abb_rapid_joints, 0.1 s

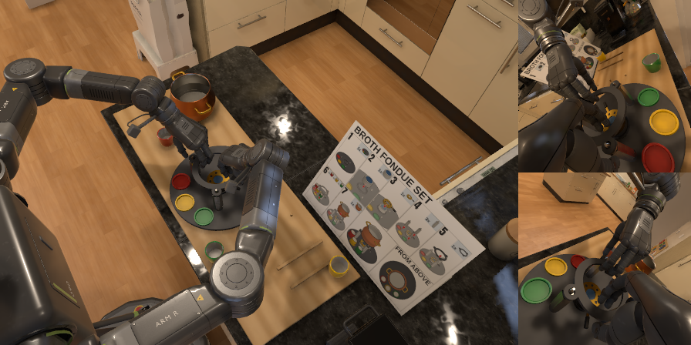R joints 87 4 -95 53 126 -62 -65, 515 97 121, 1 5 -100, -23 97 4, 28, tips 15 25 125, 23 68 125, 7 69 126, -10 40 66, -22 39 60. L joints 74 63 -78 106 96 -51 -24, 455 211 119, 3 -4 -100, -49 87 -5, 46, tips 15 -16 124, 24 -78 126, 7 -77 125, -10 -40 66, -22 -39 59. Torso joints 388. Base. Camera 244 -437 1074, 30 45 -84, 84 -55 0
T_ROB_R: MoveAbsJ [87.4,4.1,-95.1,53.3,125.7,-62.3,-64.8], vmax, fine, tool0;
T_ROB_R: g_MoveTo 28.1;
T_ROB_R: Set_thumb [14.5,25.3,124.6];
T_ROB_R: Set_index [23.4,68.1,125.3];
T_ROB_R: Set_middle [6.7,68.8,125.7];
T_ROB_R: Set_ring [-10.0,40.4,65.8];
T_ROB_R: Set_little [-21.8,38.9,60.1];
T_ROB_L: MoveAbsJ [73.7,62.7,-78.3,106.1,96.3,-51.4,-23.6], vmax, fine, tool0;
T_ROB_L: g_MoveTo 46.2;
T_ROB_L: Set_thumb [14.8,-16.2,124.3];
T_ROB_L: Set_index [23.7,-77.6,125.8];
T_ROB_L: Set_middle [6.6,-77.2,125.4];
T_ROB_L: Set_ring [-9.8,-40.1,65.8];
T_ROB_L: Set_little [-21.6,-38.6,59.3];
Set_torso [388.4];
Set_base [0.0,0.0,0.0];

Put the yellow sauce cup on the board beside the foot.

T_ROB_R: MoveAbsJ [87.5,4.6,-95.0,53.9,125.6,-62.3,-64.6], vmax, fine, tool0;
T_ROB_R: g_MoveTo 28.3;
T_ROB_R: Set_thumb [14.7,25.2,124.6];
T_ROB_R: Set_index [23.3,68.1,125.3];
T_ROB_R: Set_ring [-10.0,40.3,65.3];
T_ROB_R: Set_little [-21.5,38.8,60.1];
T_ROB_L: MoveAbsJ [73.7,62.6,-78.4,106.3,96.0,-51.4,-23.2], vmax, fine, tool0;
T_ROB_L: g_MoveTo 45.9;
T_ROB_L: Set_thumb [14.6,-16.0,124.3];
T_ROB_L: Set_index [23.6,-77.6,125.8];
T_ROB_L: Set_ring [-9.8,-40.1,66.0];
T_ROB_L: Set_little [-21.4,-38.6,59.3];
